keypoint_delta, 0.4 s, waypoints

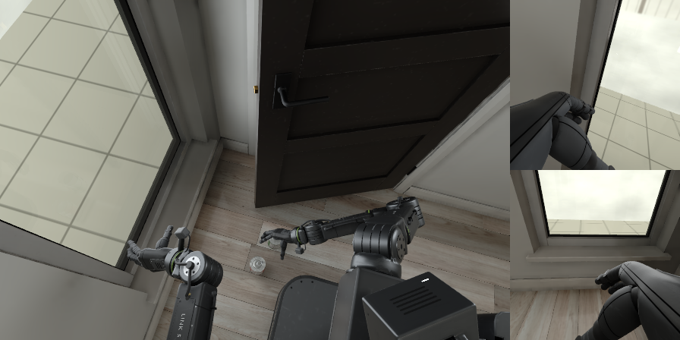R 76 1268 255, -37 80 -47, -77 2 64, 81, tips 13 -10 103, 18 89 104, 3 90 105, -11 90 102, -24 88 86. L -248 811 192, -30 62 73, 92 -2 40, 81, tips 13 10 103, 18 -89 104, 3 -90 105, -11 -90 102, -24 -88 86. Camera 1741, 1 91 42, 100 -1 0

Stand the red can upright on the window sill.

R500604500i500500500m500500500r500500500l500500500 L500604500501501500501501500
